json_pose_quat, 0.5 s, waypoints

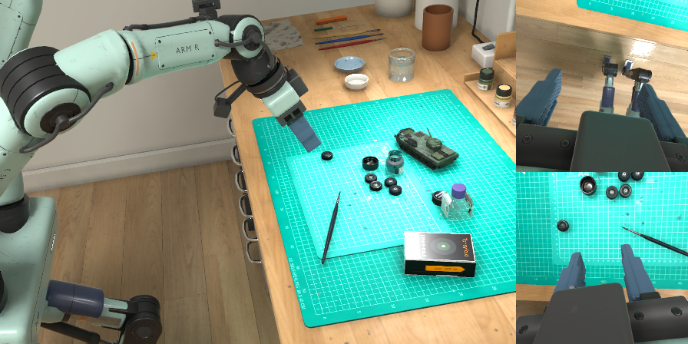R 509 -12 121, 43 8 -90, 17 -99 -1, 46. L 379 200 229, 0 0 -100, 0 -100 0, 94. Camera 356 -902 680, 6 82 -57, 98 -14 -10
{"right": {"position": [0.509, -0.012, 0.121], "rotation": [0.023, -0.971, -0.080, -0.225], "gripper": 0.046}, "left": {"position": [0.379, 0.200, 0.229], "rotation": [0.000, 1.000, 0.000, 0.000], "gripper": 0.094}}

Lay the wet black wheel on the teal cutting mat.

{"right": {"position": [0.562, 0.068, 0.070], "rotation": [0.033, -0.948, -0.105, -0.298]}, "left": {"position": [0.379, 0.199, 0.229]}}
